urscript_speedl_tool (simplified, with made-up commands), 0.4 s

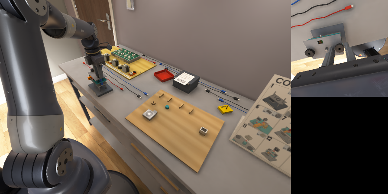R -256 396 626, 0 100 0, 72 0 -70, 31. Base. Camera 522, 0 67 74, 100 0 0

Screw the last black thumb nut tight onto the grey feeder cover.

speedl(in_tool([0.000, 0.001, 0.001, -0.01, -0.01, -2.06]), a=5)
rq_move(184)
set_base([0.000, 0.000, 0.000])
